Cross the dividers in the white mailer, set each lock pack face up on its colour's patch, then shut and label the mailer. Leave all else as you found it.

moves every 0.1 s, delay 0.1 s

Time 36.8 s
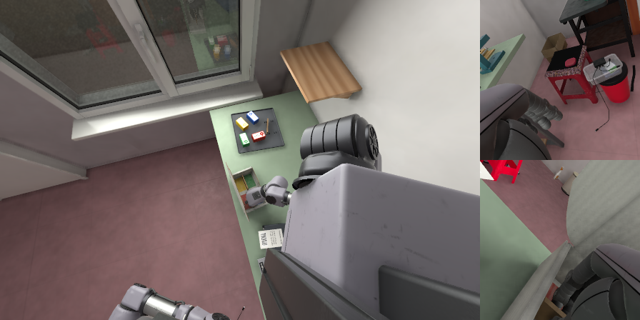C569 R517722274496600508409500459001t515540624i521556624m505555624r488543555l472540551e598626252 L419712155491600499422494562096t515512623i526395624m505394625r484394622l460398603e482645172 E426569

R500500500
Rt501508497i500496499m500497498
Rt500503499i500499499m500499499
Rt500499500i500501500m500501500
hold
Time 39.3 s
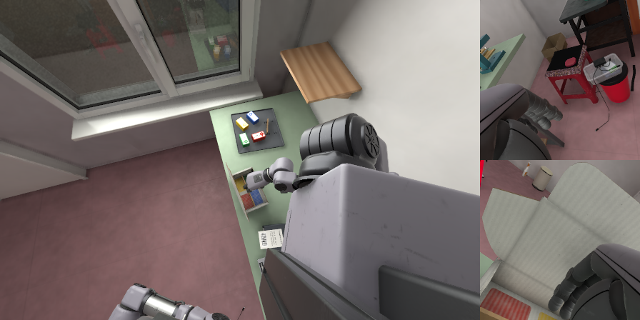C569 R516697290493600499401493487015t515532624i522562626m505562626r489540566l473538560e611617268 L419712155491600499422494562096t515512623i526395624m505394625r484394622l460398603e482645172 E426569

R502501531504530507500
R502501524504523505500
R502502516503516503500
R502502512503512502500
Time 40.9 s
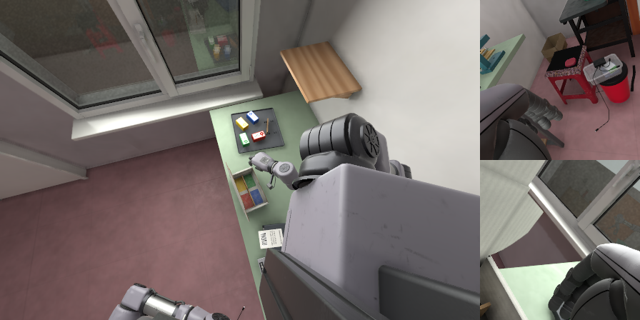C569 R519698321485597519433476570015t515532624i522562626m505562626r489540566l473538560e612618278 L419712155491600499422494562096t515512623i526395624m505394625r484394622l460398603e482645172 E426569

R508501538499532505500
R509501538498532506500
R509501538498531506500
R510501537498531504500
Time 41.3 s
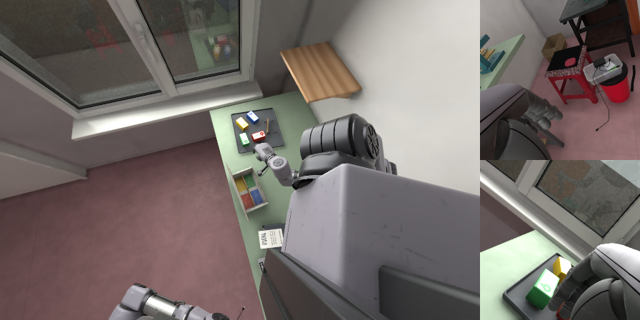C569 R523698335486596522468474591015t515532624i522562626m505562626r489540566l473538560e608622281 L419712155491600499422494562096t515512623i526395624m505394625r484394622l460398603e483645172 E426569

R510501535498532502500
R509501534498533501500
R509501533498532500500
R509501533497532498500
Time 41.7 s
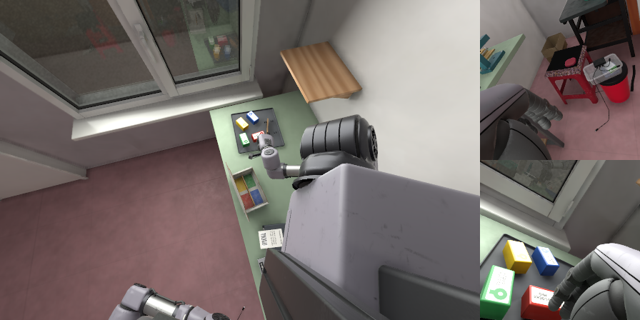C569 R528699352494597524518477596015t515532624i522562626m505562626r489540566l473538560e599630292 L419712155491600499422494562096t515512623i526395624m505394625r484394622l460398603e483645172 E426569

R508500532495533498500
R508500531494533498500
R509500530494531497500
R509500530493531497500
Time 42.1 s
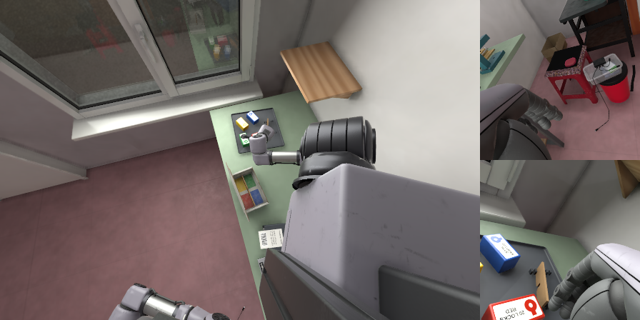C569 R531699363504598519555482582015t515532624i522562626m505562626r489540566l473538560e590633303 L419712155491600499422494562096t515512623i526395624m505394625r484394622l460398603e483645172 E426569

R508500530492532498500
R508500530491531499500
R509500530490531500500
R510500529490531501500
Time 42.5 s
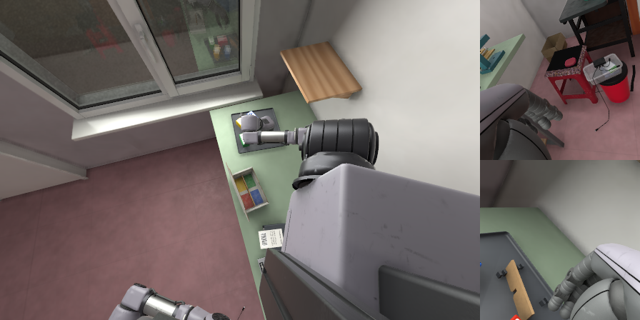C569 R535699375511599504586489551015t515532624i522562626m505562626r489540566l473538560e579630322 L419712155491600499422494562096t515512623i526395624m505394625r484394622l460398603e483645172 E426569

R510499528490530501500
R510499528490529503500
R510499526491527504500
R509499521493522504500
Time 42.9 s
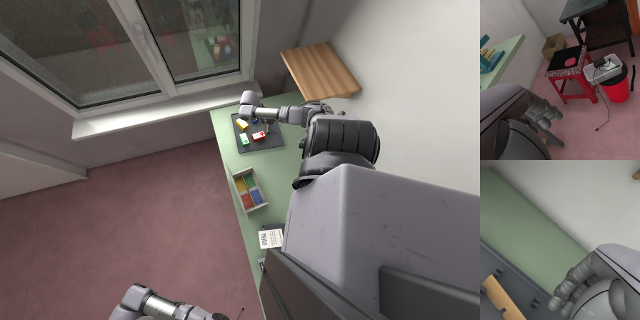C569 R540699388504599484600497506015t515532624i522562626m505562626r489540566l473538560e567621340 L419712155491600499422494562096t515512623i526395624m505394625r484394622l460398603e483646172 E426569

R506500514495516503500
R503501507497508501500
R501500501499502500500
R500500499500500500500
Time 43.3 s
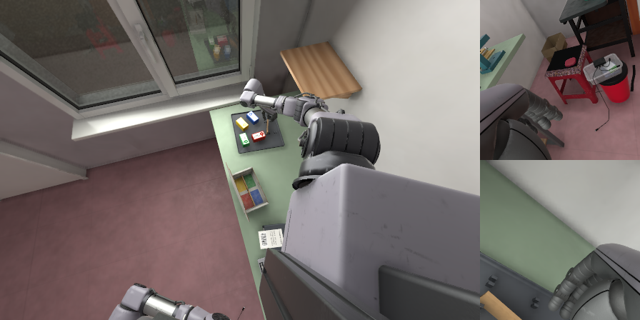C569 R541699392498598479600500490015t515532624i522562626m505562626r489540566l473538560e563619343 L419712155491600499422494562096t515512623i526395624m505394625r484394622l460398603e483645172 E426569

hold
hold
hold
R500500501
hold
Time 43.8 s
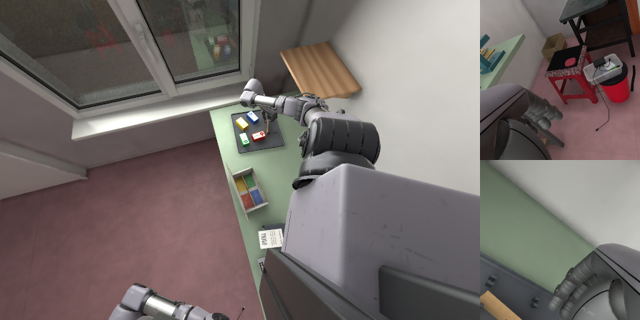C569 R542699392498598479600500491015t515532624i522562626m505562626r489540566l473538560e563619343 L419712155491600499422494562096t515512623i526395624m505394625r484394622l460398603e482645172 E426569

R499501501
hold
hold
R504511502
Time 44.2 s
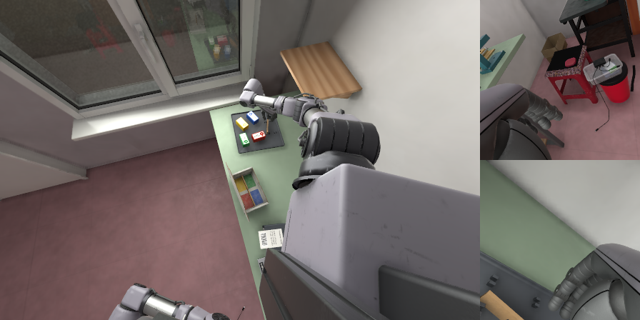C569 R541699392498598479600500491015t515532624i522562626m505562626r489540566l473538560e562620343 L419712155491600499422494562096t515512623i526395624m505394625r484394622l460398603e482645172 E426569

R507523505
R507531506
R506530505
R504526503
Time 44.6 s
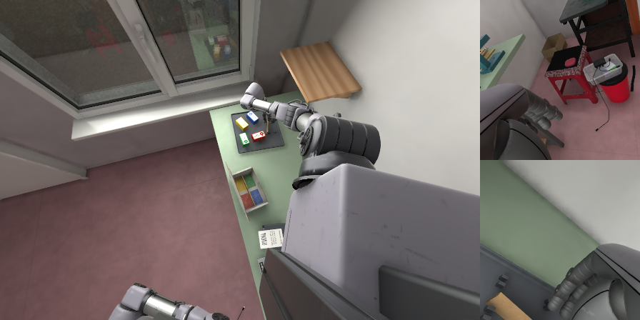C569 R544708394498598479600500490015t515532624i522562626m505562626r489540566l473538560e555625340 L419712155491600499422494562096t515512623i526395624m505394625r484394622l460398603e483645172 E426569

R501521502
R500518501
R500515501
R500509500
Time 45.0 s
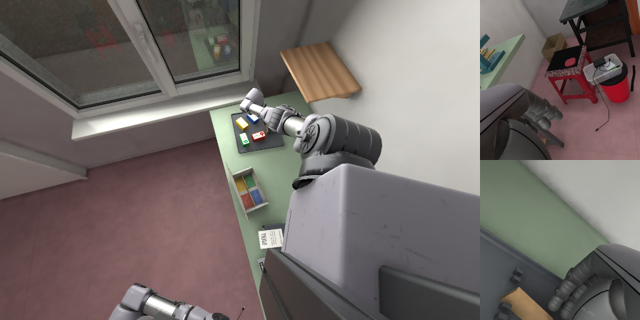C569 R545717394498598479600500490015t515532624i522562626m505562626r489540566l473538560e541628338 L419712155491600499422494562096t515512623i526395624m505394625r484394622l460398603e483645172 E426569

R499503500
hold
hold
Rt500502500i500497500m500498500
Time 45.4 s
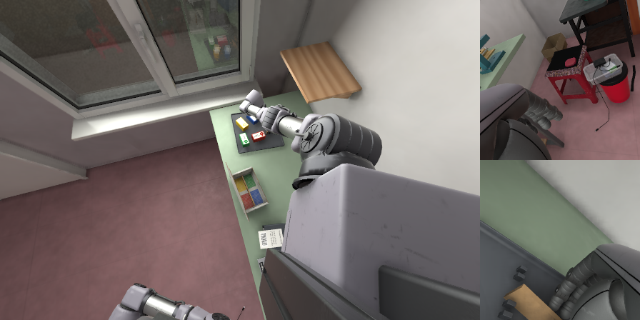C569 R545719394498598479600500491015t515532624i522562626m505562626r489540566l473538560e535627338 L419712155491600499422494562096t515512623i526395624m505394625r484394622l460398603e482645172 E426569

Rt500505500i499494500m500495500
R500493501i499494500m500494500
R500484501t500505500i499493500m500494500
R502473500t500504500i499493500m500494500
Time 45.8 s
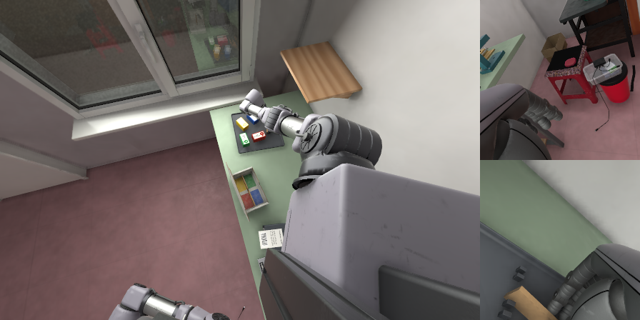C569 R544716395498598479600500491004t515536624i521556626m505556626r489540566l473538560e542628338 L419712155491600499422494562096t515512623i526395624m505394625r484394622l460398603e482645172 E426569

R501466499500499500500t500504500m500494499
R497464496501494499500t500505500
R494467490501487498500t500502500m500499500
R492478482502478497500t501506498i500496498m500497499r500500499l500500499
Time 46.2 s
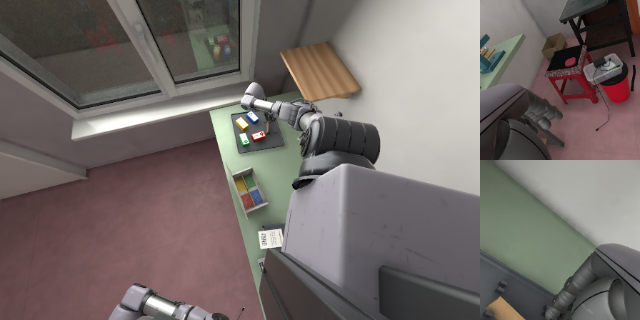C569 R544703394501598481600498497000t515540625i521552626m505551625r489540566l473538560e558624340 L419712155491600499422494562096t515512623i526395624m505394625r484394622l460398603e482645172 E426569

R490488478503471496500t502512496i499493497m500494498r500500497l500500497
R489495476504469496500t502512495m500494497
R489497476505468497500t501503499i500497499m500499500r500500497l500500498
R489496475506467498500r500500497l500500498
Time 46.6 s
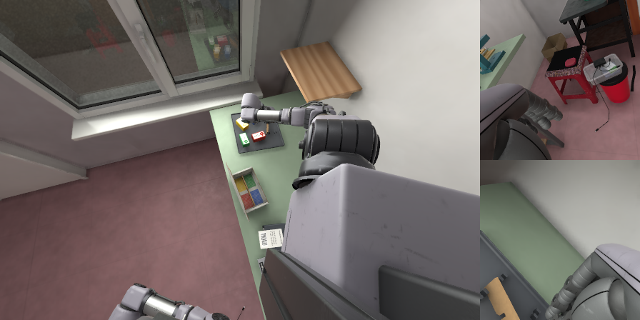C569 R540698384514599491590491542000t515542624i521551625m505549625r489540563l473538557e575623334 L419712155491600499422494562096t515512623i526395624m505394625r484394622l460398603e482645172 E426569

R490496476506468499500l500500498
R490496475506467499500i500497499m500499499r500501498l500501498
R490497475506467499500
R490497474506467500500
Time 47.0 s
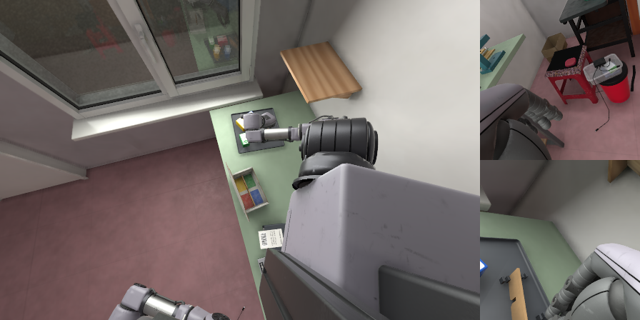C569 R536696374516598507561484578000t515541624i521551626m505549625r488541560l473539554e585627321 L419712155491600499422494562096t515512623i526395624m505394625r484394622l460398603e482645172 E426569

R491497475505467501500
R492497474503467501500
R491497473502467501500
R490497472501467501500
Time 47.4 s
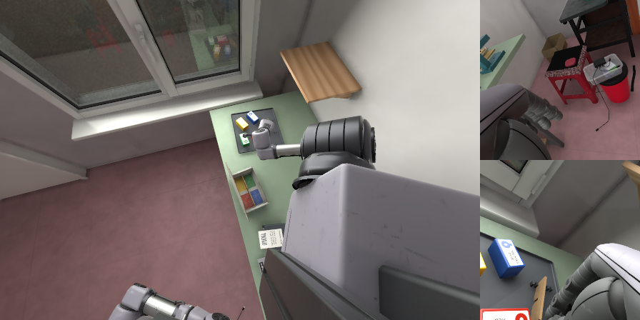C569 R532695365510598518524480595000t515541624i521551626m505549625r488541560l473539554e594627312 L419712155491600499422494562096t515512623i526395624m505394625r484394622l460398603e482645172 E426569

R491498471501467501500
R491498470500466500500
R490498469499466498500
R489499468498467497500
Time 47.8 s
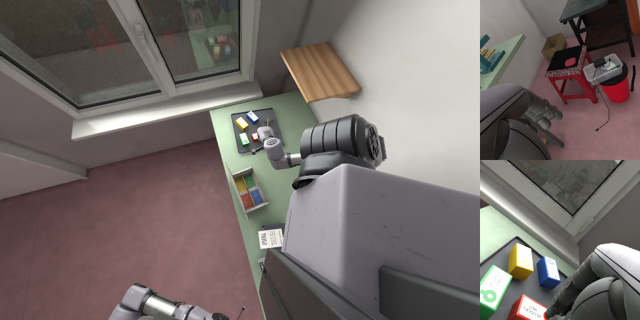C569 R528693353501598522477479595000t515541624i521551626m505549625r488541560l473539554e605620303 L419712155491600499422494562096t515512623i526395624m505394625r484394622l460398603e482645172 E426569

R489499467498467495500
R489499466498467494500
R488499466499468493500
R489500466500467492500
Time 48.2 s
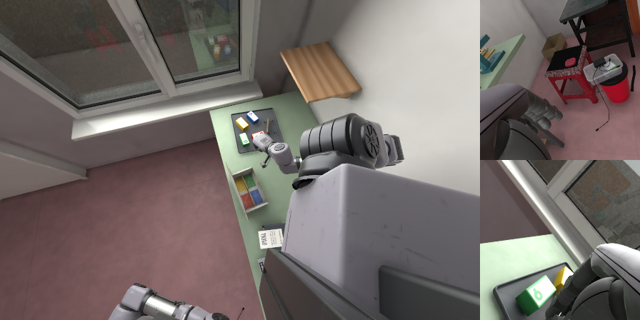C569 R523692339500598520434484574000t515541624i521551626m505549625r488541560l473539554e611614299 L419712155491600499422494562096t515512623i526395624m505394625r484394622l460398603e482645172 E426569

R490501467500467493500
R492501470501468494500
R492501472501467495500
R493501473502466496500
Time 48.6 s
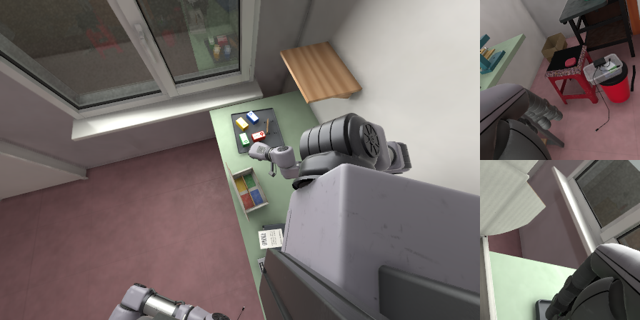C569 R519693326500597523407492536000t515541624i521551626m505549625r488541560l473539554e613613293 L419712155491600499422494562096t515512623i526395624m505394625r484394622l460398603e482645172 E426569

R494502476502467497500
R495502478501468497500
R495502478501467498500
R496502479500466498500
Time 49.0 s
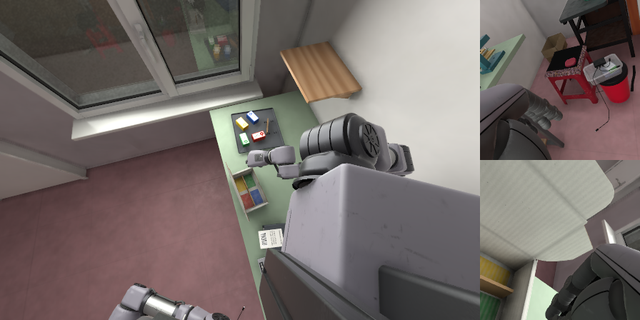C569 R516693316494597524401496488000t515541624i521551626m505549625r488541560l473539554e614613291 L419712155491600499422494562096t515512623i526395624m505394625r484394622l460398603e482645172 E426569

R496502481500466498500
R496502482500466498500
R497503484499467499500
R498503484499467499500
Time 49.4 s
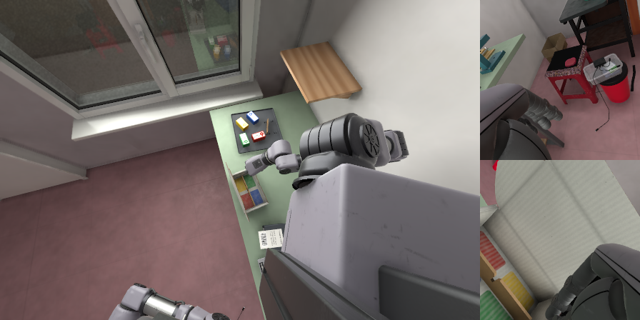C569 R514694308485597521418499443000t515541624i521551626m505549625r488541560l473539554e612611302 L419712155491600499422494562096t515512623i526395624m505394625r484394622l460398603e482645172 E426569

R498503486499467498500
R498503486498467498500
R497503486498467498500
R498503486499467498500
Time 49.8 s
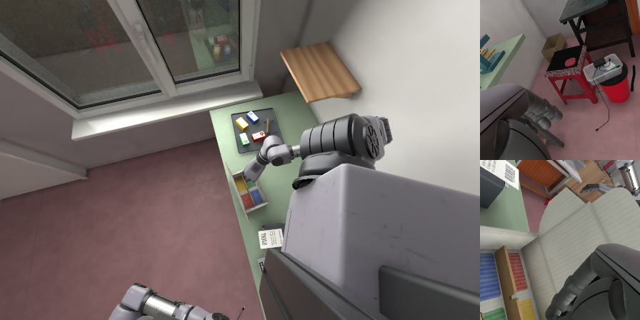C569 R513695301478597511454500411000t515541624i521551626m505549625r488541560l473539554e606612314 L419712155491600499422494562096t515512623i526395624m505394625r484394622l460398603e482645172 E426569

R497503486499467498500
R497503486499467498500
R497504486500466498500
R497508486500468498500
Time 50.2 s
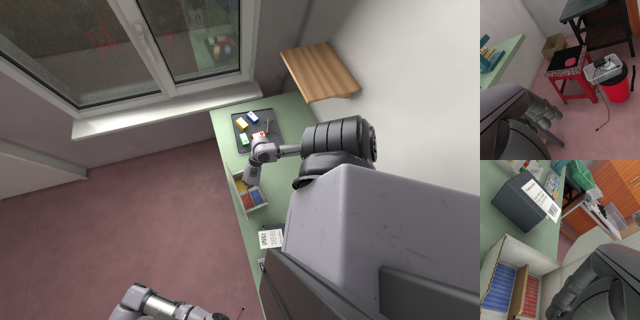C569 R512696294477597499506500400000t515541624i521551626m505549625r488541560l473539554e595628308 L419712155491600499422494562096t515512623i526395624m505394625r484394622l460398603e483645172 E426569

R497514488500472498500
R498521492500480498500
R499525495500489498500
R500517498500496499500
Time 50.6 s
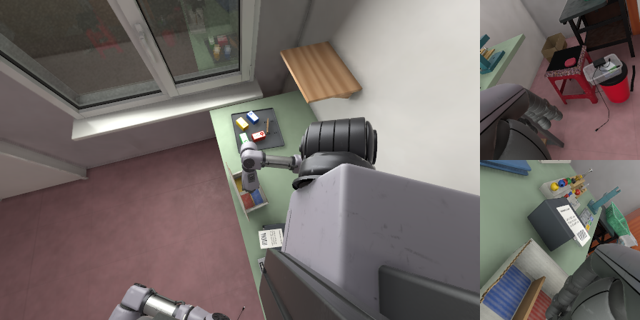C569 R511703290480598492535500406000t515541624i521551626m505549625r488541560l473539554e585638295 L419712155491600499422494562096t515512623i526395624m505394625r484394622l460398603e483646172 E426569

R500507499
hold
hold
R500487503500503500500r500500501
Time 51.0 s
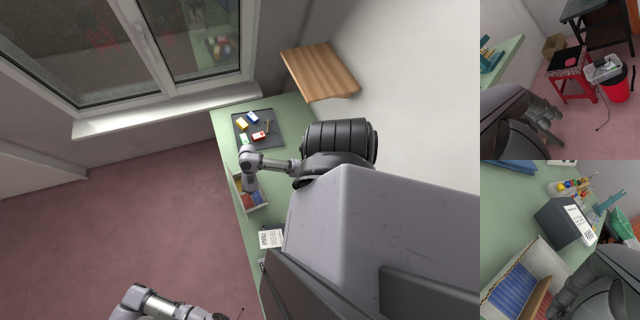C569 R511706289480598492537500407000t515541624i521551626m505549625r488541560l473539554e582641291 L419712155491600499422494562096t515512623i526395624m505394625r484394622l460398603e482645172 E426569

R501476506500509500500t500501499i500501499m500503500r500500502l500499502
R503479512500518500500t500495500i501509501m500509501r500499504l500499504
R504491514499527501500t500491500i501512501m500512501r500499505l500499504
R504497516499531502500i501509500m500510501l500500503
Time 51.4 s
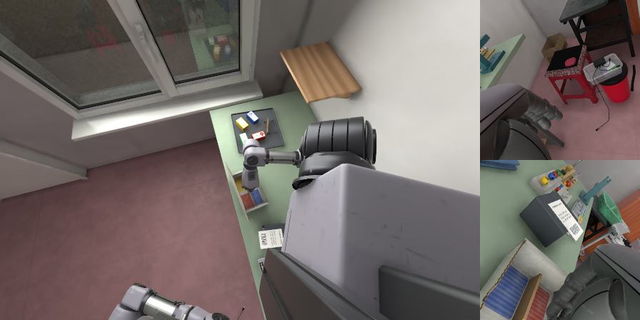C569 R512699293479598496519500402001t515539624i521556626m505555625r489540563l473538557e588635301 L419712155491600499422494562096t515512623i526395624m505394625r484394622l460398603e482645172 E426569

R505499518499533502500
R504500518499533502500m500502500l500500501
R504501518499533502500t500499500
R504501518500534502500
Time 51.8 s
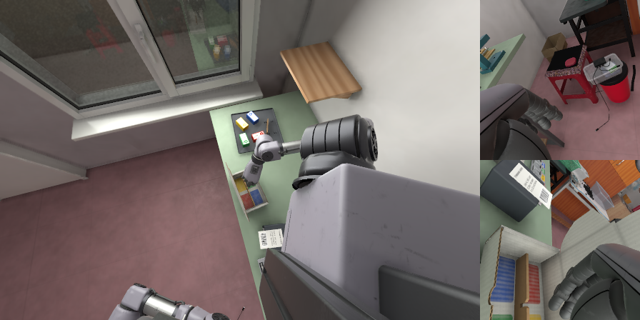C569 R513698301478597506472499404015t515532624i522562625m505562625r489540566l473538559e600619316 L419712155491600499422494562096t515512623i526395624m505394625r484394622l460398603e482645172 E426569

R504500518501533502500
R504500518501533502500
R504501519500532502500
R505501520500533502500
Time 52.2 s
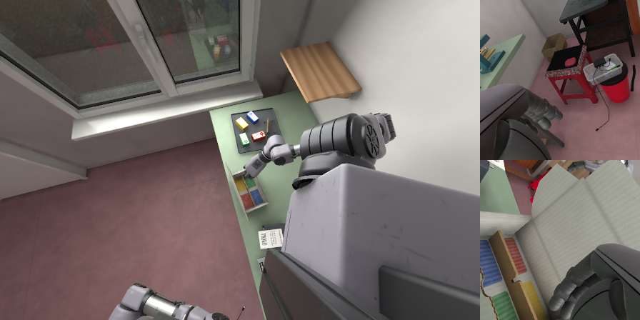C569 R515698310482597516427498432016t515532624i522562625m505562625r489540566l473538560e609609314 L419712155491600499422494562096t515512623i526395624m505394625r484394622l460398603e482645172 E426569

R505501520500533502500
R505501521500534501500
R505501522500533501500
R506500521500530502500
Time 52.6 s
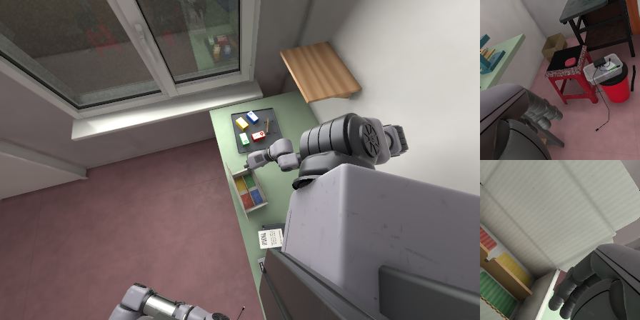C569 R517698318489597521405496468016t515532624i522563625m505562625r489540566l473538560e612610305 L419712155491600499422494562096t515512623i526395624m505394625r484394622l460398603e482645172 E426569

R506501520499528503500
R506501519499526503500
R505501518499525503500
R505501517498524503500
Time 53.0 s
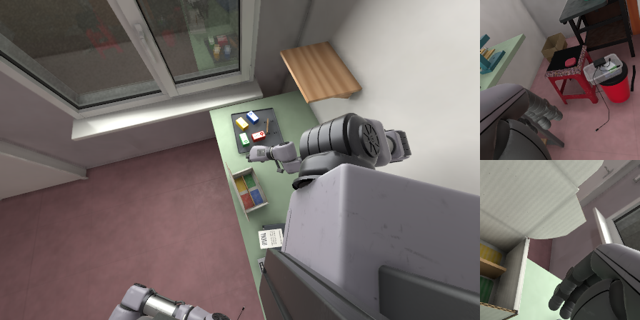C569 R520698327495597523401492512016t515532624i522563625m505562625r489540566l473538560e613610302 L419712155491600499422494562096t515512623i526395624m505394625r484394622l460398603e482645172 E426569

R506501520497526504500
R508500525497530506500
R510500529498531508500
R512500530498532509500
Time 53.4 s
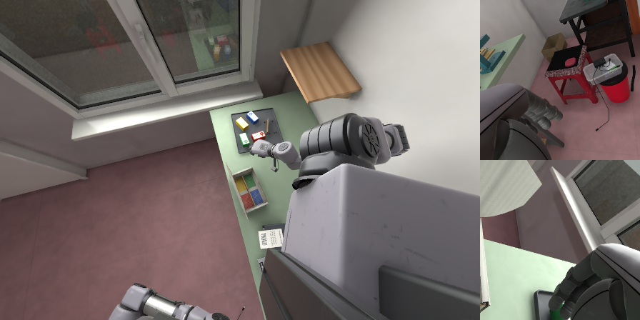C569 R523699335497598521412487546016t515532624i522563625m505562625r489540566l473538560e612609305 L419712155491600499422494562096t515512623i526395624m505394625r484394622l460398603e482645172 E426569

R512500530498532509500
R511500530499532509500
R511501529500532507500
R510501527500532505500
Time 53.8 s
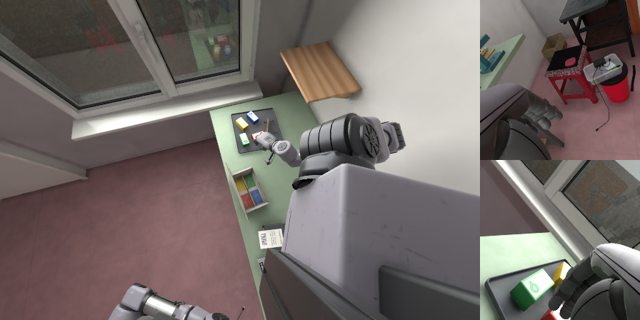C569 R528699350494597521448478583016t515532624i522563625m505562625r489540566l473538560e610611307 L419712155491600499422494562096t515512623i526395624m505394625r484394622l460398603e482645172 E426569

R509501526500533503500
R507500525500533501500
R507500524500534500500
R506501522499533499500
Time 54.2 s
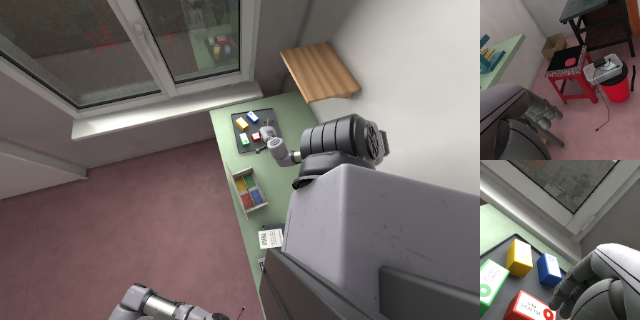C569 R532699361501597523494477597016t515532624i522563625m505562625r489540566l473538560e604620306 L419712155491600499422494562096t515512623i526395624m505394625r484394622l460398603e483645172 E426569

R505501522498533499500
R505501523497534499500
R505500522496533498500
R505500521495533498500
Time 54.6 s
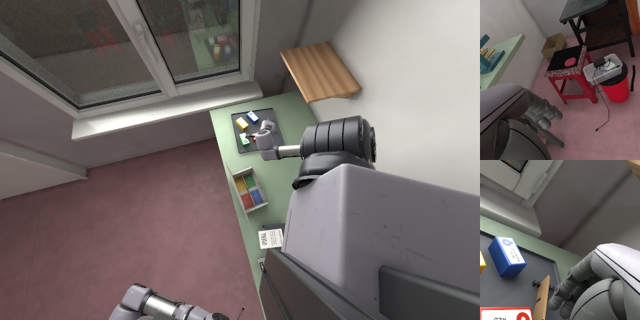C569 R535699370511598516539480590016t515532624i522563625m505562625r489540566l473538560e592627313 L419712155491600499422494562096t515512623i526395624m505394625r484394622l460398603e483646172 E426569

R504500521494532499500
R504501520494532500500
R505501520494532500500
R504500520493533501500
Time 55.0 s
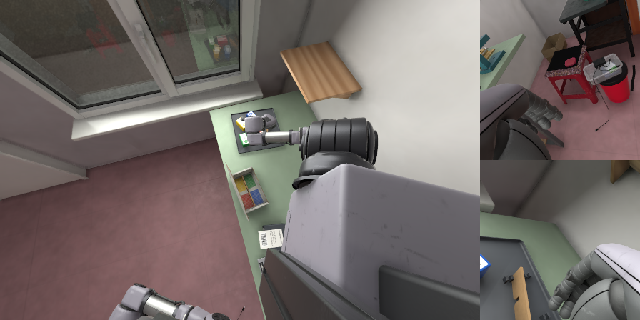C569 R538699378516599504572486568016t515532624i522563625m505562625r489540566l473538560e583628322 L419712155491600499422494562096t515512623i526395624m505394625r484394622l460398603e482645172 E426569

R504499520493532502500
R505499520493532502500
R506500519493531503500
R506500519494530504500
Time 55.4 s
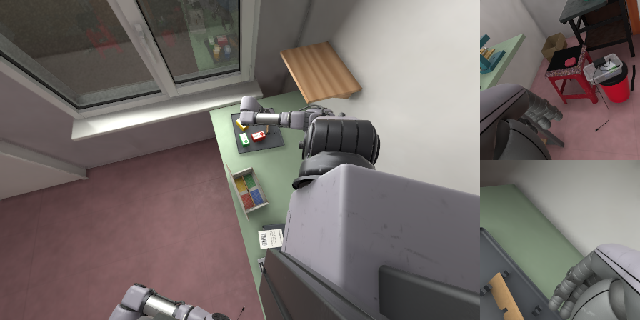C569 R540699385511599488596493528016t515532624i522563625m505562625r489540566l473538560e572624335 L419712155491600499422494562096t515512623i526395624m505394625r484394622l460398603e482645172 E426569

R505499517495526504500
R504499512496521504500
R502500506498513503500
hold
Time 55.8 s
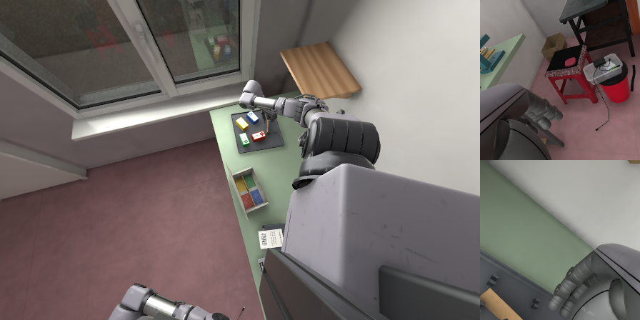C569 R541699391499598480600500492016t515532624i522563625m505562625r489540566l473538560e563620342 L419712155491600499422494562096t515512623i526395624m505394625r484394622l460398603e483646172 E426569

R500500500
hold
hold
hold
R503513503
